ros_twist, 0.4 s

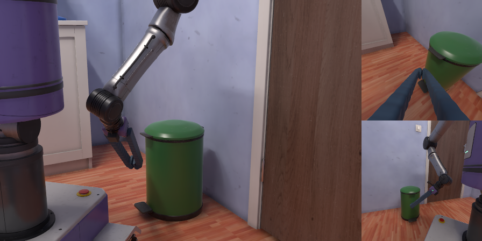R 524 -140 247, 70 6 -71, 9 -100 0, 0. Camera -805 -672 777, 94 24 -24, 25 -97 0

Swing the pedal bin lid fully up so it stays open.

twist: {linear: {x: 0.008, y: -0.007, z: 0.110}, angular: {x: 0.01, y: -0.13, z: 0.00}}
gripper: {position: 0.000}
